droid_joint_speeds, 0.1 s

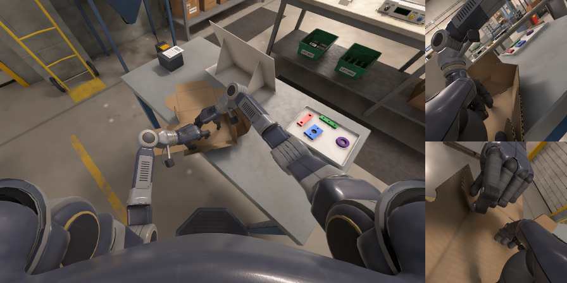R joints 3 49 -43 46 67 -76 -78, 530 20 817, 1 2 -100, -14 99 1, 79, tips 15 0 124, 21 93 125, 4 94 125, -13 94 122, -27 93 108. L joints 8 2 -5 95 58 -72 -72, 438 49 849, 20 -38 -90, -41 80 -43, 30, tips 16 -16 107, 16 -78 108, 6 -44 75, -10 -40 66, -22 -39 59. Torso joints 610. Base. Head 0 60. Camera 95 0 1454, 50 0 -87, 0 -100 0

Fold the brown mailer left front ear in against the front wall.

[0.00, 0.00, 0.00, 0.01, 0.00, 0.00, 0.01, 0.33, 0.000, 0.000, 0.000, 0.000, 0.000, 0.000, 0.000, 0.000, 0.000, 0.000, 0.000, 0.000, 0.000, 0.000, 0.000, 0.01, 0.27, 0.01, 0.03, -0.40, -0.17, 0.43, 0.69, 0.000, 0.000, 0.000, 0.000, 0.000, 0.000, 0.000, 0.000, 0.000, 0.000, 0.000, 0.000, 0.000, 0.000, 0.000, 0.000, 0.000, 0.000, 0.00, 0.00, 0.00]
